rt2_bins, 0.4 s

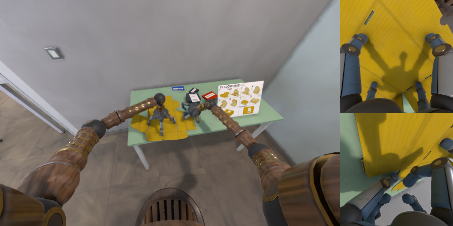R 806 -188 16, 39 56 -73, 41 61 68, 16, tips 0 -1 179, 34 0 132, 0 34 132, -34 0 132. L 695 28 17, 0 0 -100, -100 -1 0, 195, tips 0 110 178, 110 0 179, -1 -110 179, -110 0 178. Base. Camera 109 -7 816, 66 -4 -75, -6 -100 0

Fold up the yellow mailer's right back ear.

0 129 130 137 128 128 128 249 128 129 128 128 128 128 128 128 128 128 128 128 128 128 128 128 128 128 12 128 126 128 127 129 129 129 129 128 128 128 128 128 128 128
